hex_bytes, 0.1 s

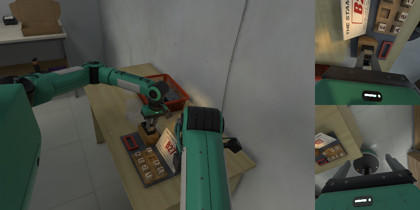R 103 485 319, 0 100 0, 24 0 -97, 110. L 2 669 745, -12 99 4, -89 -9 -45, 21. Camera 780, 3 59 81, 100 -5 0

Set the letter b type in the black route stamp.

7FB7FE7FD8008008000008047F5802800800800FFF
